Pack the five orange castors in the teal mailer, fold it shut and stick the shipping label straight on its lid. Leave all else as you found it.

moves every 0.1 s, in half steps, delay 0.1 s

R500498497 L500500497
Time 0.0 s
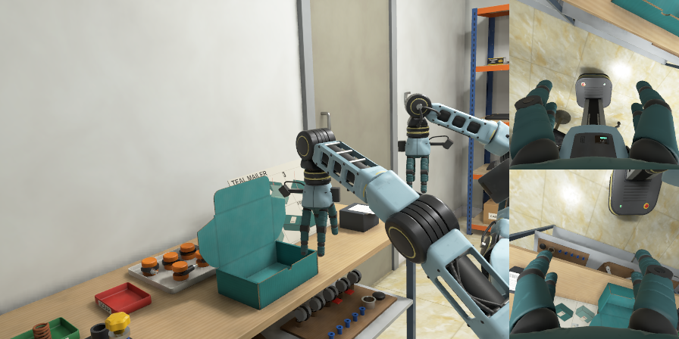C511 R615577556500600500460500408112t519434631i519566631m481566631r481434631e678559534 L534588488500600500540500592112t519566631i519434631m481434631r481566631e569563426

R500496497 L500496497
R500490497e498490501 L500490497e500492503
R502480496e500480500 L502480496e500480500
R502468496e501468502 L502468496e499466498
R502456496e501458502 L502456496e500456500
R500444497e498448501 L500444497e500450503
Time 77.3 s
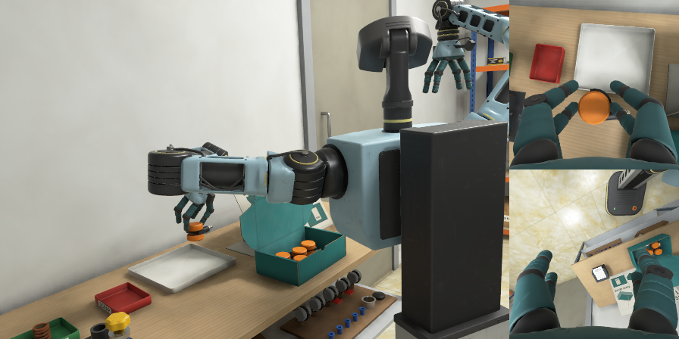C511 R646512581500600500407500463112t519434631i519566631m481566631r481434631e676494521 L450593561460589521560508580042t519529631i519471631m481469632r481531631e455539475

L608414446480492492500m500507498
L620428459484494494500
L634450479r500492498
L643474497
L644498516499502498500e530452594
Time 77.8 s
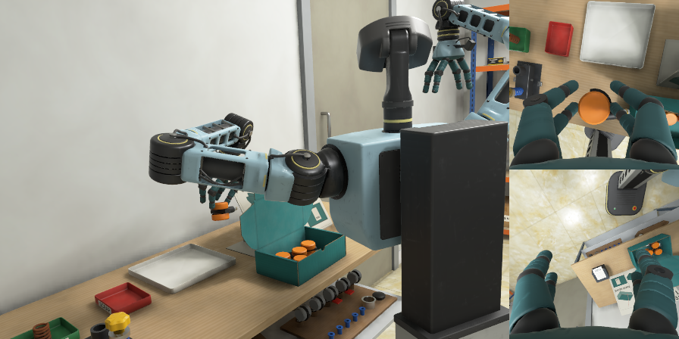C511 R646512581500600500407500463112t519434631i519566631m481566631r481434631e676494521 L471577551463592510557514581042t519529631i519471631m481469631r481531631e457532478

L642518532503504500500m500508498e538456606
L636536544508506501500m500508499e548464613
L632548551511506502500r500492499
L626558558514508502500m500508499
L621564564514508502500m500509499r500491499
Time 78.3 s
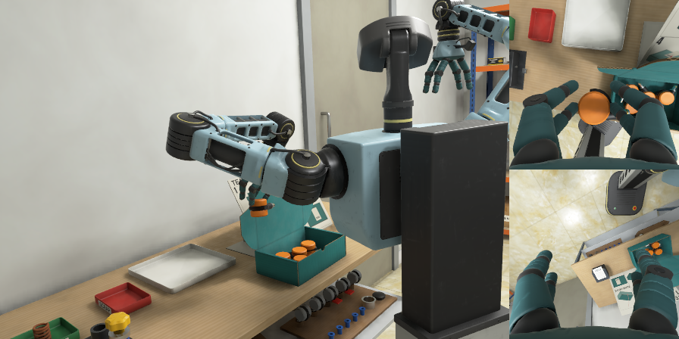C511 R646512581500600500407500463112t519434631i519566631m481566631r481434631e676494521 L499580558462591513558514580042t519529631i519471631m481469631r481531631e464524499

L616570567517510503500
L611574571518510505500
L610576572518510505500
L608576573520510503500r500490498
L607576572520510503500m500509498e603536584
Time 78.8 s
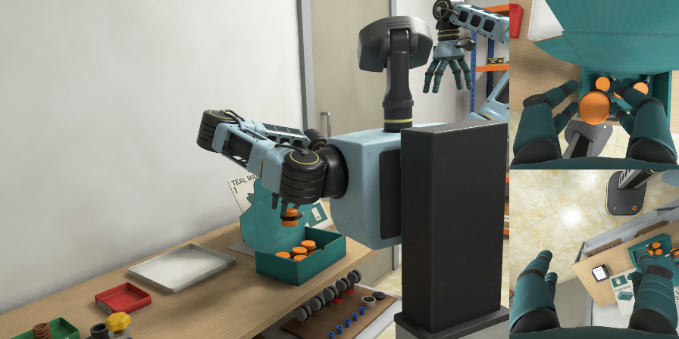C511 R646512581500600500407500463112t519434631i519566631m481566631r481434631e676494521 L522594572459588524562508578042t519529631i519471631m481470631r481531631e480526522

L602574568520510503500
L588564558517508503500m500510498
L570550544514508502500r500490498
L544530528
Lr500489498
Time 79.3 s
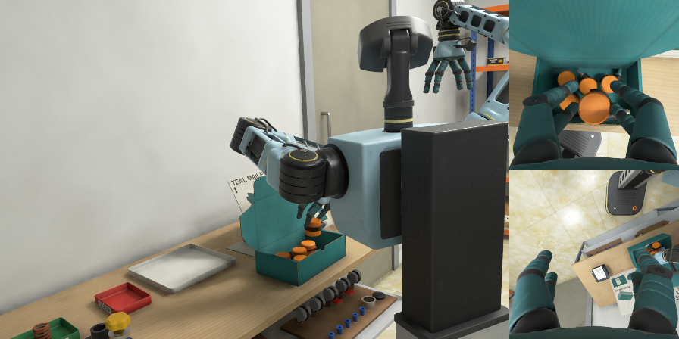C511 R647512581500600500407500463112t519434631i519566631m481566631r481434631e676494521 L540607586457583535566502575042t519529631i519471631m481470631r481531631e499533536

hold
L502502499
L500500497m500511498
hold
hold
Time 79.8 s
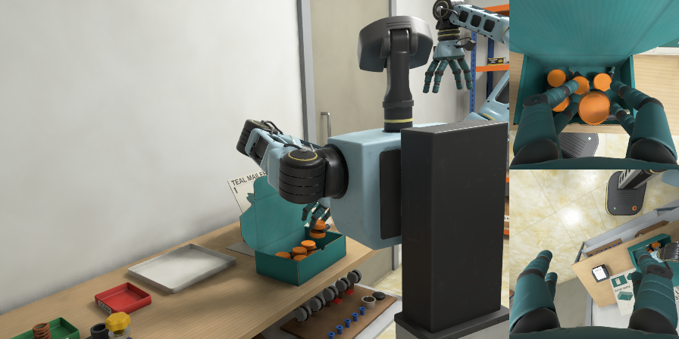C511 R646512581500600500407500463112t519434631i519566631m481566631r481434631e676494521 L543610588458583538568501574042t519529631i519471631m481470631r481531631e502535538

L499522498r500488497
L496546498
L496576498
L497590500m500512498
L499588498502500499500
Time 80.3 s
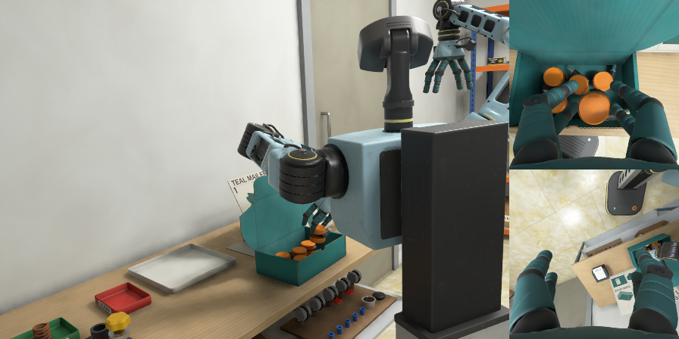C511 R647512581500600500407500463112t519434631i519566631m481566631r481434631e676494521 L543616588458583538568501574042t519529631i519471631m481470631r481530631e502538539

L499576498r500488498
L499558496
L499542496t500506500i500493500m500506499r500494499
L498524497t500508500i500492500m500503499r500497499
L500512497m500502499r500499499
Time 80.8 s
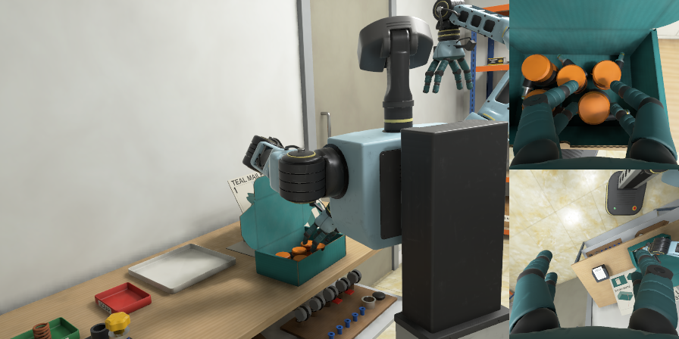C511 R647512581500600500407500463112t519434631i519566631m481566631r481434631e676494521 L543631588458582538567500574044t519530631i519470631m481469631r481530631e505547540

Li500496500m500501499r500500499
Lm500500499r500500499
Lm500499499r500501500
Lm500498500r500502500
Lm500497500r500503500
Lm500496501r500504501
Lm500496501r500504501
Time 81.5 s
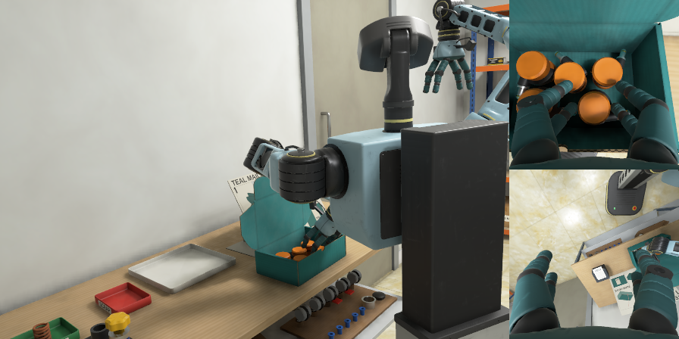C511 R647512581500600500407500463112t519434631i519566631m481566631r481434631e676494521 L543632588458582538568500574058t519537631i519463631m481466630r481534630e506548540

hold
Lm500498500
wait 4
L498500497
hold
hold
R499500498501500502500 L498498497
R501504502503496508500
R504514512505492518500e518516497
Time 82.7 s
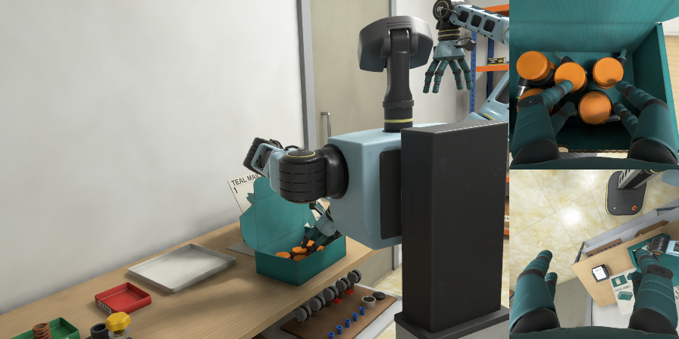C511 R647512581500600500407500463112t519434631i519566631m481566631r481434631e676494521 L543632588458583538568500574058t519537631i519463631m481463631r481537631e505548540

R506526525511486534500e533528494
R503540542517478549500e546544492
R497550558528472564500e561564496
R489556574538468578500e569582500
R472556588548466589500e575602509
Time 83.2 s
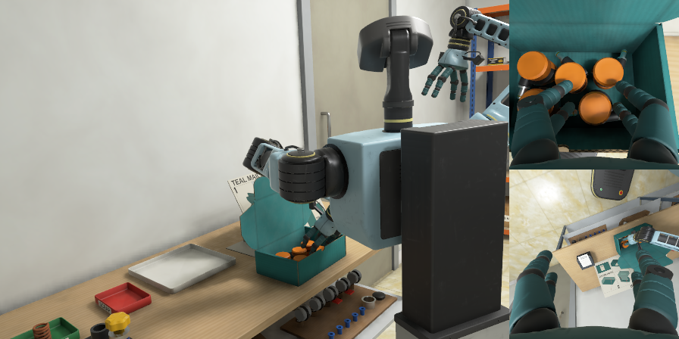C511 R646519589470595508416478450112t519434631i519566631m481566631r481434631e683501520 L543632588458583538568500574058t519537631i519463631m481463631r481537631e505548540

R452550602558466596500e571616521
R427544612566470600500e564630538
R403534620570478602500
R379526620569488598500
R353518614565500589500e512628594
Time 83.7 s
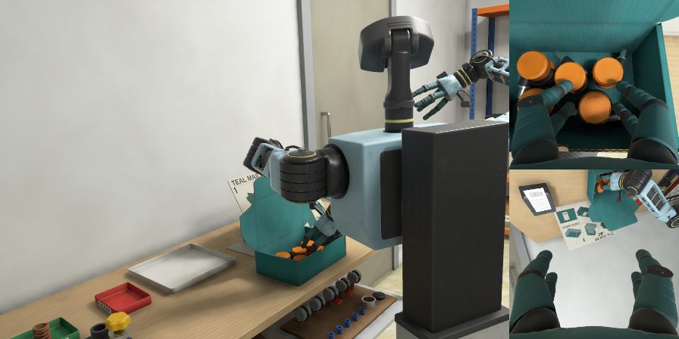C511 R636528609419554524450459423112t519434631i519566631m481566631r481434631e697524525 L543632588458582538568500574058t519537631i519463631m481463631r481537631e505548540

R327518602559510576500e493612608
R305522584550518558500e472588620
R290532560540522536500e453564624
R284548534532526514500
R292564507529526492500
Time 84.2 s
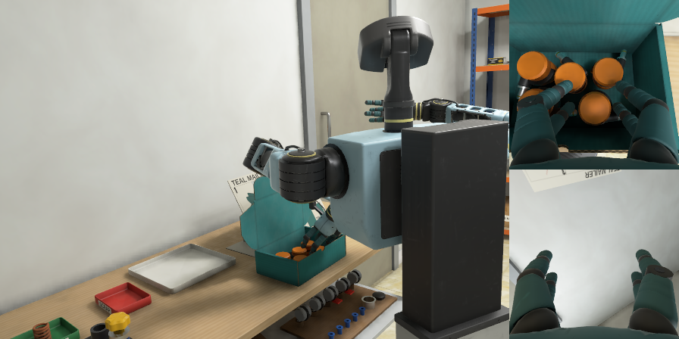C511 R602531630407496537466472410112t519434631i519566631m481566631r481434631e695545547 L543632588458582538568500574058t519537631i519463631m481463631r481537631e505548540

R310578484528526473500
R338584468527524459500e423454589
R370594462528522446500e430442571
R403606463527524434500
R433602467524520434500
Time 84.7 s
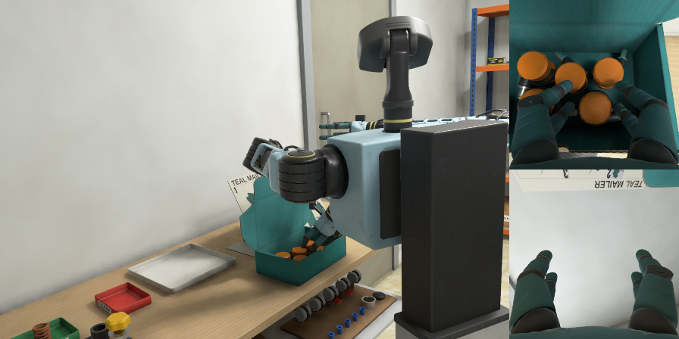C511 R563547629415502552448498415112t519434631i519566631m481566631r481434631e681544567 L543632588458582538568500574058t519537631i519463631m481463631r481537631e505548540

R462582473521516443500
R481558479516510457500
R492536486511508470500e476470512
R497518492506504484500
hold
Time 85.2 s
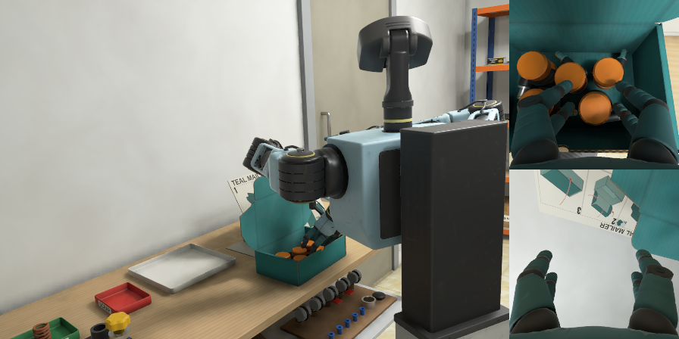C511 R557562625424522561444527421112t519434631i519566631m481566631r481434631e672536573 L543632588458582538568500574058t519537631i519463631m481463631r481537631e505548540

R498500497
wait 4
R498496494
R497496492
hold
hold
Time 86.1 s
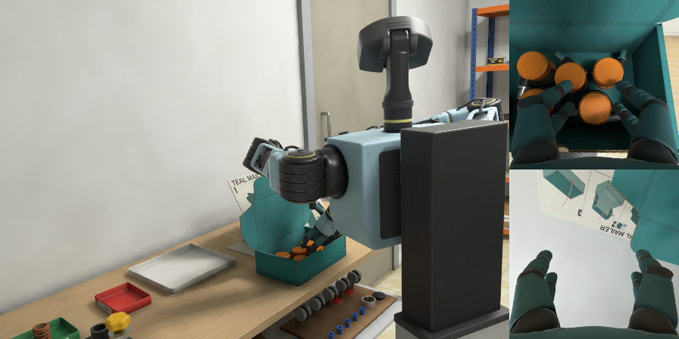C511 R557562625425523562445528422112t519434631i519566631m481566631r481434631e671535573 L543632588458582538568500574058t519537631i519463631m481463631r481537631e505548540

hold
hold
R499498498492500503500t500511500i500489500m500490500r500510500 L499474498
R499498498482498505500t500512500i500488500m500488500r500512500 L498444497499498498500
R499498498469498512500t500511500i500489500m500489500r500511500 L489408488498498494500
R500496497460498513500t500511499i500490499m500490499r500510499 L478386476498498487500
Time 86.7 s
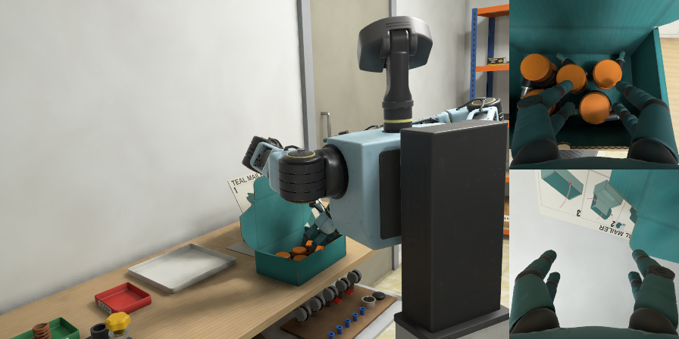C511 R557562625424524561444525421099t519443632i519558632m481559632r481441632e671534573 L543629588459583538568500574058t519537631i519463631m481463631r481537631e505546540

R500496497455498517500t500511500i500489500m500489500r500511500 L461380459495498476500
R499494498453498516500t500511500i500489500m500489500r500511500 L444384442494496467500
R498498497451496517500t500512500i500488500m500488500r500512500 L430390429493494459500
R496498498451496517500t500511500i500489500m500489500r500511500 L425394421492494454500e359460377
R499498498451496517500t500505500i500490500m500490500r500510500 L419400423494494453500
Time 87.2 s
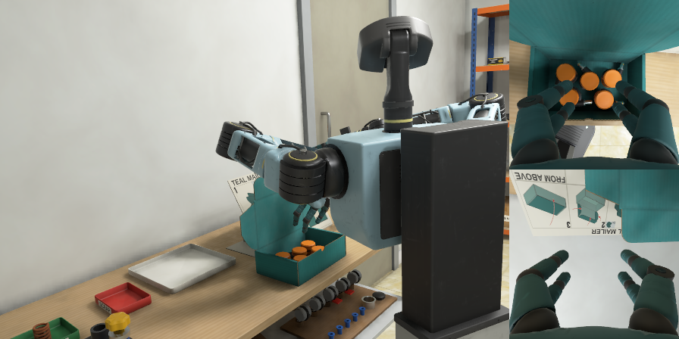C511 R557562624420533551445494417068t519459631i519543631m481543631r481457631e672530572 L535607580472589535565491575058t519537631i519463631m481463631r481537631e485533529

R498498497453496516500t500504500i500495500m500495500r500505500e476436490 L419408427497496453500
R498498494460498513500t500501500i500499500m500499500r500501500 L430430442498498460500
R501496502471502511500t500506499i500493499m500493499r500507499 L443450457501498467500
R503496508479504508500t500501500i500499500m500499500r500501500e482470495 L453466472503498476500
R503496505480502507500t500505499i500492499m500492499r500508499e502514506 L461472479503498480500
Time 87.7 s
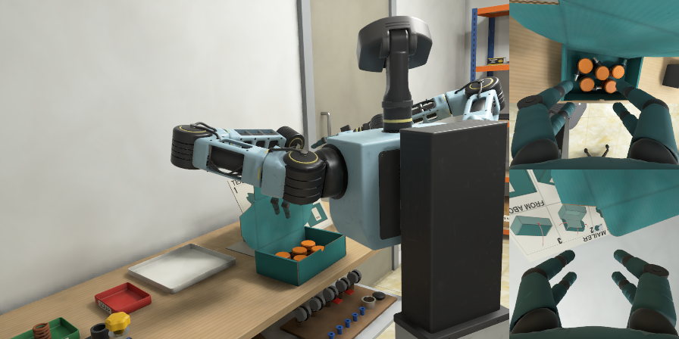C511 R556562624416538538449465421053t519466631i519535631m481535631r481465631e668519570 L522591568497594533559475577058t519537631i519463631m481463631r481537631e462532501

R503498500479498508500t500498500i500501500m500501500r500499500e516546513 L461476479505500479500
R501498494471496511500 L447472476509500474500
R502498496463496514500 L426466471515500465500
R502498496457496516500 L409464469518500460500
R502498496455496517500 L402466469520500456500
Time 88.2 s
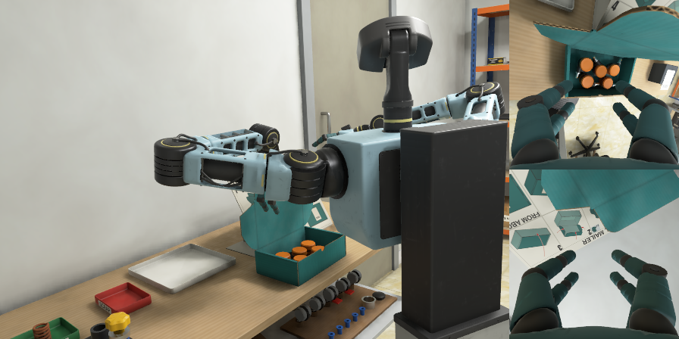C511 R557562625414539532451450429048t519467631i519532631m481532631r481468631e670525571 L513585564513592537553462576058t519537631i519463631m481463631r481537631e456537482

R502498499460498516500 L401472474523500457500
R502498499468498513500 L403476480526502457500
R503498500479498508500 L402480483527502459500
L402482486530502459500
L403486488530500459500
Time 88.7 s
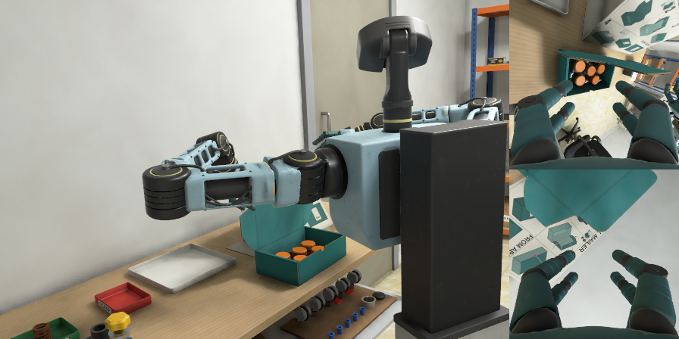C511 R557562624409537520459427446050t519467631i519533631m481533631r481467631e672535573 L493579559542575551536435566058t519537631i519463631m481463631r481537631e457546455

L407488490530500462500
R500500497 L421492492526500467500
L438494495522500475500
L460496496514498485500
hold
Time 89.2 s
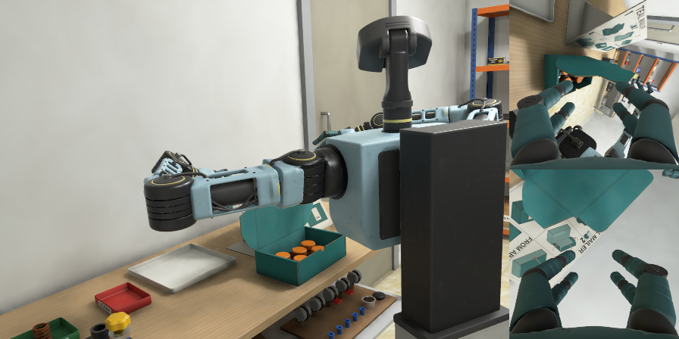C511 R557562624409537518459426447050t519467631i519533631m481533631r481467631e672535573 L475576557559551563517416552058t519537631i519463631m481463631r481537631e460549448

L496498498503500498500
hold
hold
hold
hold
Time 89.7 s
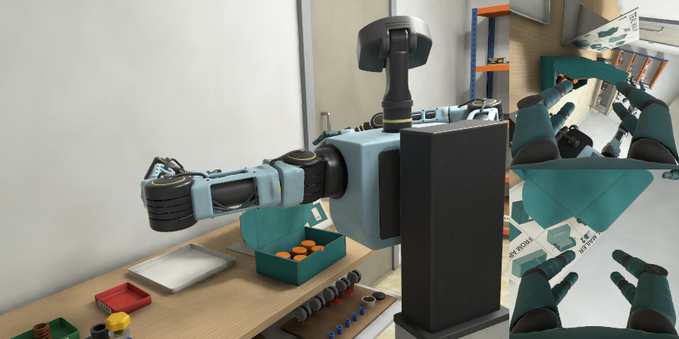C511 R557562624409537518459426447050t519467631i519533631m481533631r481467631e672535573 L473576557560547565514414549058t519537631i519463631m481463631r481537631e460549447

hold
R504500499 L506498498
hold
hold
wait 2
B500498502
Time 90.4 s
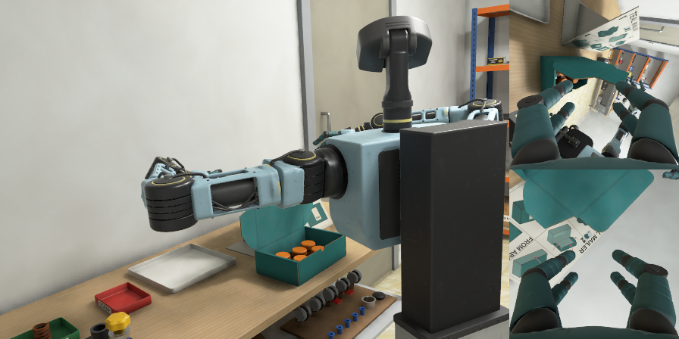C511 R557562625409537518459426447050t519467631i519533631m481533631r481467631e672536573 L473576557560547565515414549058t519537631i519463631m481463631r481537631e460549447

B499490509
B497478520
B496465531
B496454541
B496445548
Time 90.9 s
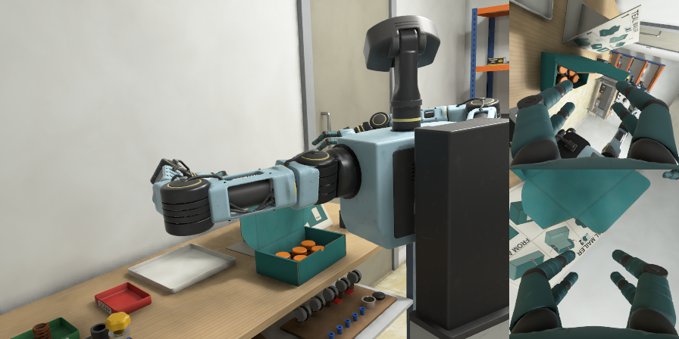C511 R557562625408537512462426444050t519467631i519533631m481533631r481467631e675536580 L478576552556547568511414550058t519537631i519463631m481463631r481537631e470549443

B495439554
B495435558
B495434559
L502500499 B495436558
B495440554
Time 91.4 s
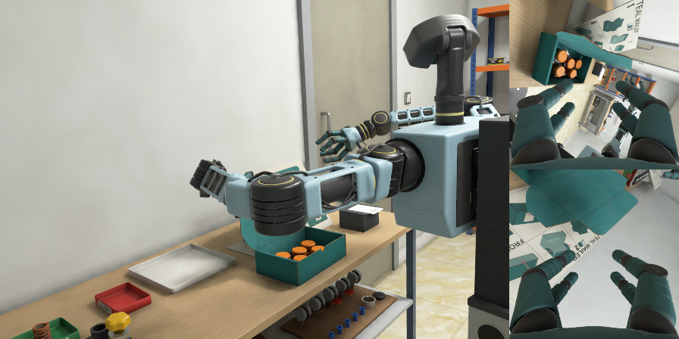C511 R560562628407537494475426438050t519467631i519533631m481533631r481467631e683536607 L497576541541547578501414551058t519537631i519463631m481463631r481537631e509549432

B496446548
B496455540
B497466531
B498477521
hold
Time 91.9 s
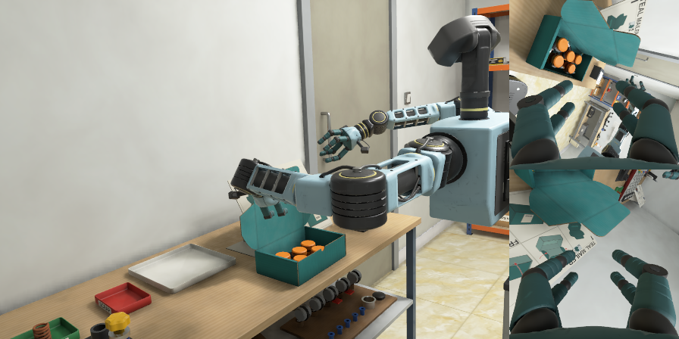C511 R561562632409537480485426435050t519467631i519533631m481533631r481467631e686536630 L512575536528548583493414551058t519537631i519463631m481463631r481537631e543549429

hold
hold
hold
hold
hold
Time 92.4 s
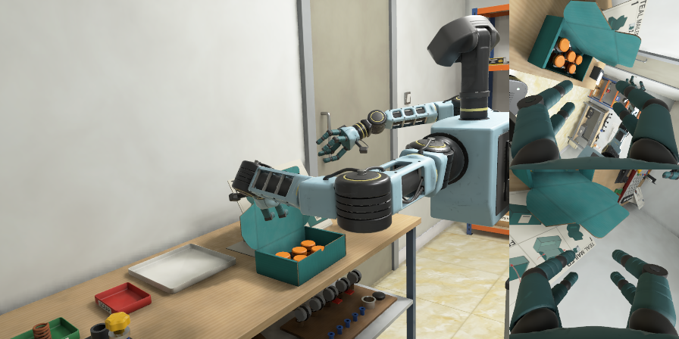C511 R560562630410537479485426434050t519467631i519533631m481533631r481467631e686536632 L512576534528547584492414551058t519537631i519463631m481463631r481537631e546549429

hold
hold
hold
R493498490492500499500 L509512474508496497500t500496500i500504500m500504500r500496500
R486498483480500497500 L517524451516494491500t500493499i500510499m500510499r500490499
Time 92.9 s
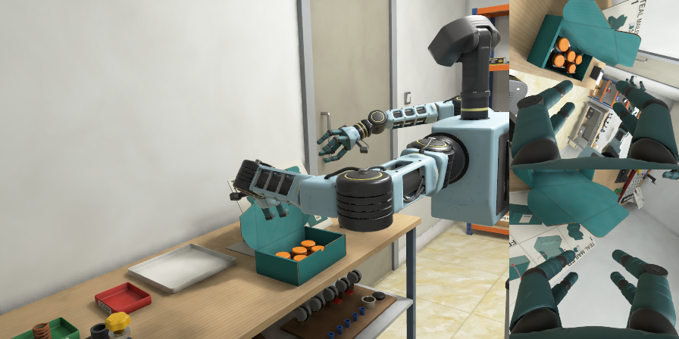C511 R560562631410537479485426435050t519467631i519533631m481533631r481467631e686536632 L512576535528547584493414551058t519537631i519463631m481463631r481537631e546549429

R474498474468498496500e467522509 L525538424527488486500t500496500i500504500m500504500r500496500
R468498469458498496500e461536510 L524542412532486483500t500491499i500513498m500513498r500487498
R463500468452498495500e456550511 L514532429530486484500t500501500i500498500m500498500r500502500
R463504472449498494500e457550508 L497516461524490485500
R467508477448498495500e459558507 L474494511514494488500i500494501
